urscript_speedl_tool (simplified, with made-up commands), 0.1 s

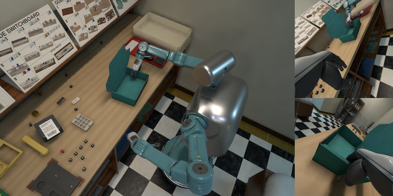R 12 1183 1058, 0 100 0, -50 0 -86, 27, tips 15 27 124, 21 67 125, 4 69 125. L 12 1080 451, -1 100 1, 50 1 -87, 39, tips 15 -20 124, 21 -74 125, 4 -74 125. Base. Camera 2017, 7 81 58, 100 -8 0

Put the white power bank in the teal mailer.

right: speedl(in_tool([-0.001, -0.002, -0.169, 0.00, 0.00, 0.00]), a=5)
right: rq_move(166)
right: set_thumb([0.000, 0.000, 0.000])
right: set_index([0.000, 0.000, 0.000])
right: set_middle([0.000, 0.000, 0.000])
left: speedl(in_tool([0.000, 0.000, 0.000, 0.00, 0.00, 0.00]), a=5)
left: rq_move(149)
left: set_thumb([0.000, 0.000, 0.000])
left: set_index([0.000, 0.000, 0.000])
left: set_middle([0.000, 0.000, 0.000])
set_base([0.000, 0.000, 0.00])
